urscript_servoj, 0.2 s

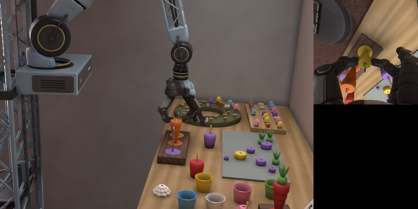R joints -17 37 -8 130 19 15 -31, 534 87 86, 0 0 -100, 92 39 0, 31, tips 0 -31 158, 30 94 177, 0 23 160, -30 99 175. Torso joints 583. Base. Camera 416 -1494 636, 2 96 -29, 100 -1 3
servoj([-0.3051, 0.6385, -0.1423, 2.2653, 0.3392, 0.2614, -0.5413])
rq_move(204)
set_thumb([0.000, -0.031, 0.158])
set_index([0.030, 0.094, 0.177])
set_middle([0.000, 0.023, 0.160])
set_ring([-0.030, 0.099, 0.175])
set_torso([0.583])
set_base([0.000, 0.000, 0.0000])

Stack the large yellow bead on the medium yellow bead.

servoj([-0.3038, 0.6376, -0.1410, 2.2666, 0.3398, 0.2598, -0.5419])
rq_move(228)
set_thumb([0.000, -0.028, 0.157])
set_middle([0.000, 0.018, 0.158])
